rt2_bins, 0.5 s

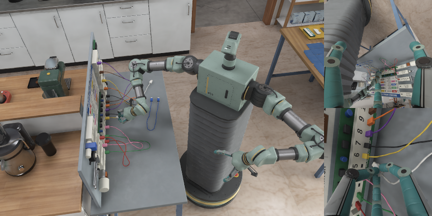R 383 -547 114, 21 -73 -65, -17 63 -76, 6, tips 0 -5 142, 13 3 145, -14 4 144. L 383 230 286, -2 -53 -85, 88 39 -27, 142, tips 0 82 147, 71 -41 147, -71 -41 147. Base. Camera 1109 422 1491, -52 -43 -74, -61 80 -4

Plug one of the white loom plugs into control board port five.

0 150 114 120 122 126 200 221 128 127 129 128 128 128 128 128 128 128 128 128 128 128 128 0 128 128 128 128 128 128 128 128 128 128 128 128
